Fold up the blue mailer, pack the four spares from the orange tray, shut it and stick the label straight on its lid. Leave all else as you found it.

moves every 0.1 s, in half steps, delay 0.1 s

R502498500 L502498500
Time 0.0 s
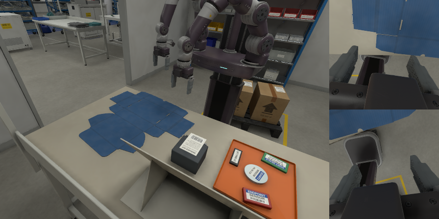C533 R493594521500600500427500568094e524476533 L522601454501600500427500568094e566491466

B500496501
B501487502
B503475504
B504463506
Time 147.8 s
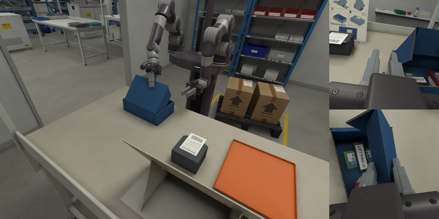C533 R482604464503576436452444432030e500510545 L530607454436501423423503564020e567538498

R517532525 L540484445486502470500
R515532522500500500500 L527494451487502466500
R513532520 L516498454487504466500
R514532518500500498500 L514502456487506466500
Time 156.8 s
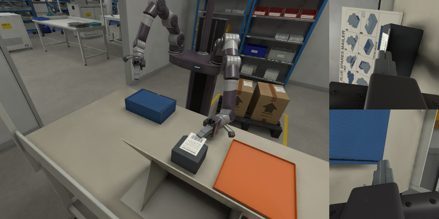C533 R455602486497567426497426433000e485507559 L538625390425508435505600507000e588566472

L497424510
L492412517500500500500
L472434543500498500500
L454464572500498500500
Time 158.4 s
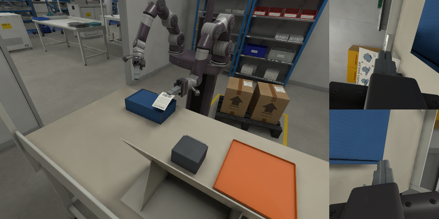C533 R455601486497567426497426433000e485507559 L502606453428509431505600508000e559535507

L446508587500504502500
L446516585
L444520585500504502500
L449524580
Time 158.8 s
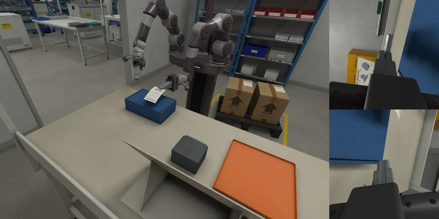C533 R455601486497567426497426433000e485507559 L492608469427509432505600507000e552536516

L469514548
hold
L502498502
hold
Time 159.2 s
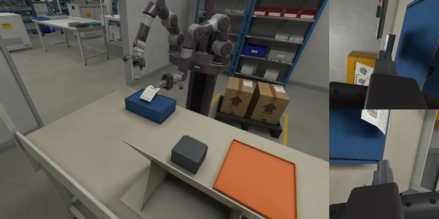C533 R455601487497567426497426433000e485507559 L486611478426508433505600507000e546540523

hold
hold
L504498499
R504498501
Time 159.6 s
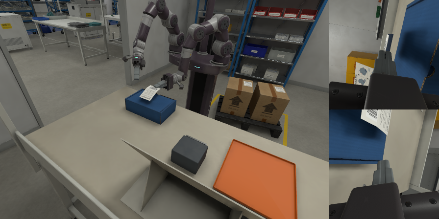C533 R455601487497567426497426433000e485507559 L486611478426508433505600507000e546540523

hold
hold
hold
R514510470 L490524497500502500500
R525524437 L481550493
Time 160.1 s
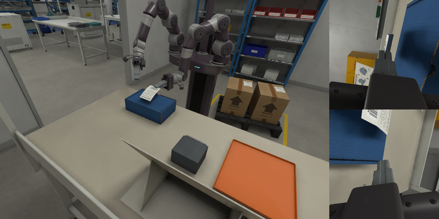C533 R455602486497567426497426433000e485508557 L486611477426508433505600507000e545542522

R529532423500502500500 L488552496
R530530425 L501540504
R534530432 L507520507
R539534437500502502500
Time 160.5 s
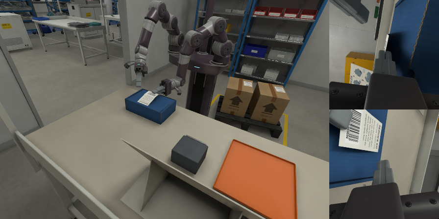C533 R460608471497567426497426433000e487515549 L484621476426508433505600507000e543549521

R546540446 L502498502
R548546460
R533542480
R513532496
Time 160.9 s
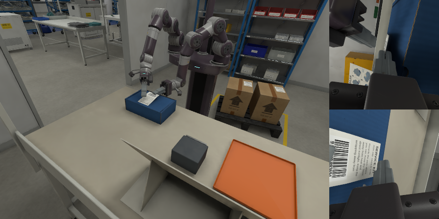C533 R470618458496567426496426433000e492526539 L484622477426509434505600507000e542550522

R502526502
R500522502
R502514500
hold
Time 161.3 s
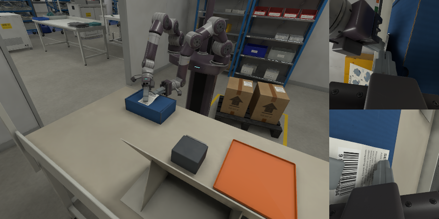C533 R470623458496567426496426433000e492529537 L484622477426509434505600507000e542550521

hold
L502494502500500500512
L503490505
L513490512
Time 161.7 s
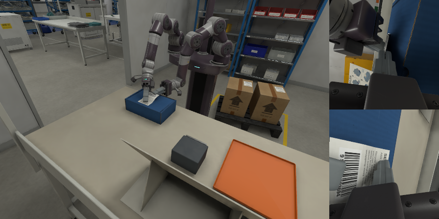C533 R470623458496567426497425433000e492529537 L484622477426509434505600508000e542550521

L523492521
L538490533
R504504503 L551486539
R503496505 L559476514
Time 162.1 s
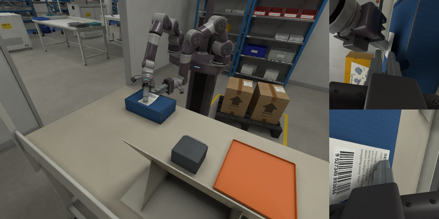C533 R470623458496567425497425434000e492529537 L489620481426509434505600508012e544547524

R507488509 L561466482
R513490520500502500500 L561460466
R519498527 L557460465
R515508522 L537474479
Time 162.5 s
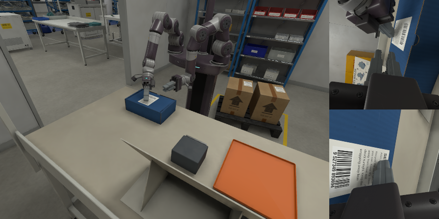C533 R472622460496567426496426433000e492527538 L502614480426509434505600508012e551540521

R507512509
R501500504
R503488508 L500498500
R511488520
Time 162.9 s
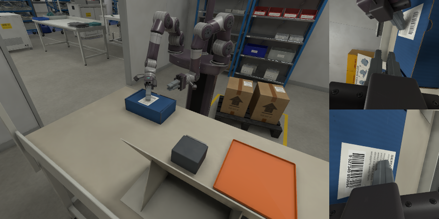C533 R474623463496567426496426433000e493526539 L506611477426509434505600508012e554537518

R518498529
R513508520
R505512509
R503500505
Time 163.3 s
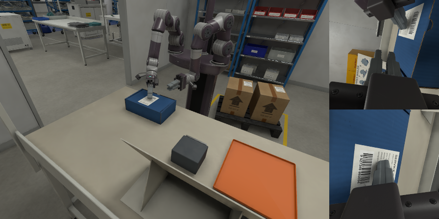C533 R476623467496567426496426433000e494524540 L506610477426509434505600508012e554537518

R505486509
R511488520
R518500529
R513510520
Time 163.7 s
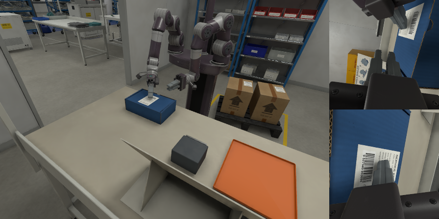C533 R478622469496567426496426433000e495523541 L506610477426509434505600508012e554537518

R507512507
R504498503
R505486507
R511488520
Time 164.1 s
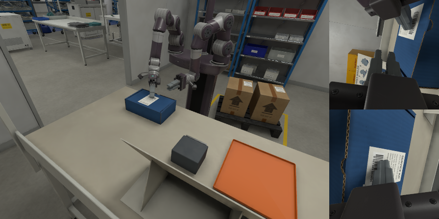C533 R479624472496567426496426433000e495523541 L506610477426509434505600508012e554537518

R518500529
R513508520
R505514509
R502510502
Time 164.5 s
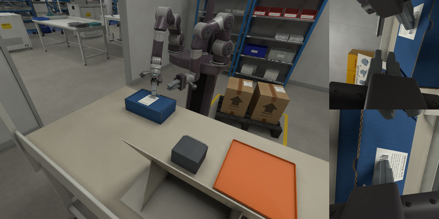C533 R482624476496567426496426433000e496522542 L506610477426509434505600508012e554537518

R502498502
R503470505
R503444505
R503454505
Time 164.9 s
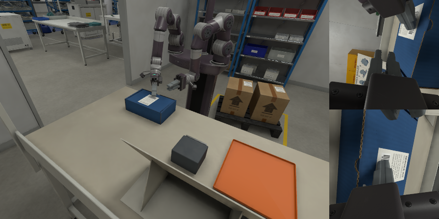C533 R482622476496567426496426433000e497520543 L506610477426509434505600508012e554537518

hold
hold
R500498500
hold
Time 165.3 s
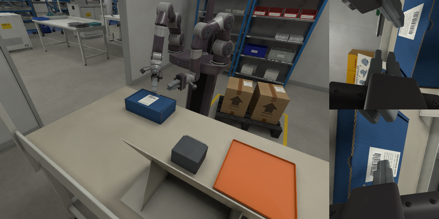C533 R483617476496567426496426433000e498516546 L506610477426509434505600508012e554537518

hold
R489478521500500500540 L522460489498500500533
R474456541500500500540 L537426477
R469448550500500500540 L530444486
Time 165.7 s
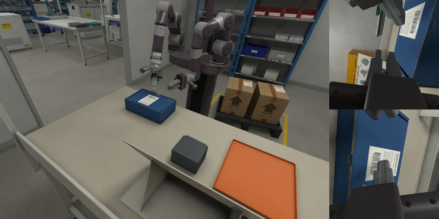C533 R481615478496567426496426433000e497514548 L508607476426509434505600507014e556534518

R469450550500498500517
R465450548 L500496500
R468454544
R482470528
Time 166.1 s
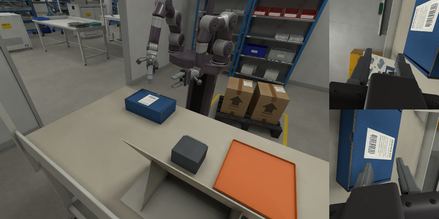C533 R475604489496567426497425433045e495505559 L511600474426508434505600507045e561527517

R494488511500502500500
hold
hold
hold
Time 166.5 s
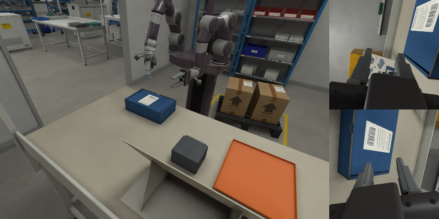C533 R472600492496567426496426433045e495502562 L511600474426508434505600507045e561527517

hold
hold
L502498500
hold
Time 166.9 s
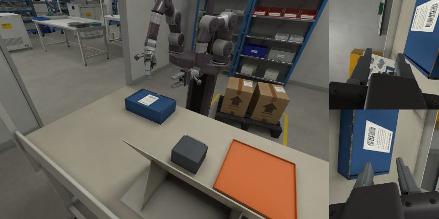C533 R472600492496567426496426433045e495502562 L511600474426508434505600507045e561527517

hold
hold
hold
hold
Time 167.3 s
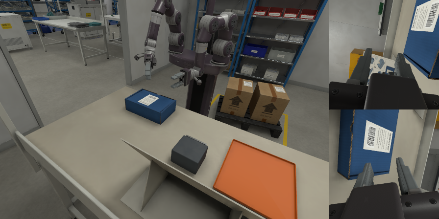C533 R472600492496567426496426433045e495502562 L511600474426508434505600507045e561527517

done
